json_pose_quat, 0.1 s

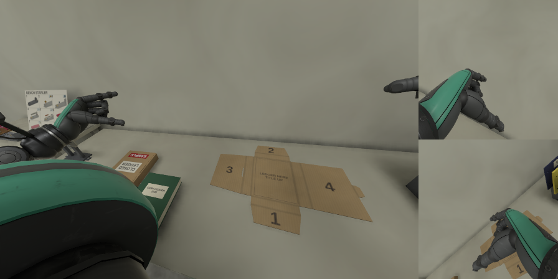R 467 -17 411, 6 95 -31, 95 -15 -27, 72, tips 15 -12 123, 16 105 124, 6 44 74, -10 40 66, -21 39 60. L 245 517 357, 93 -32 -18, -37 -82 -43, 72, tips 15 12 123, 16 -105 124, 6 -44 74, -10 -40 66, -21 -39 60. Base. Camera 132 57 495, 59 56 -59, 64 -77 -9
{"right": {"position": [0.467, -0.017, 0.411], "rotation": [0.457, -0.665, -0.463, -0.367], "gripper": 0.072, "thumb": [0.015, -0.012, 0.123], "index": [0.016, 0.105, 0.124], "middle": [0.006, 0.044, 0.074], "ring": [-0.010, 0.040, 0.066], "little": [-0.021, 0.039, 0.060]}, "left": {"position": [0.245, 0.517, 0.357], "rotation": [0.039, -0.709, 0.295, -0.640], "gripper": 0.072, "thumb": [0.015, 0.012, 0.123], "index": [0.016, -0.105, 0.124], "middle": [0.006, -0.044, 0.074], "ring": [-0.010, -0.040, 0.066], "little": [-0.021, -0.039, 0.060]}, "base": [0.000, 0.000, 0.000]}

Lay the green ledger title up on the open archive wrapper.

{"right": {"position": [0.448, 0.022, 0.417], "rotation": [0.576, -0.628, -0.409, -0.327], "index": [0.016, 0.106, 0.124], "little": [-0.022, 0.039, 0.061]}, "left": {"index": [0.016, -0.106, 0.124], "little": [-0.022, -0.039, 0.061]}}
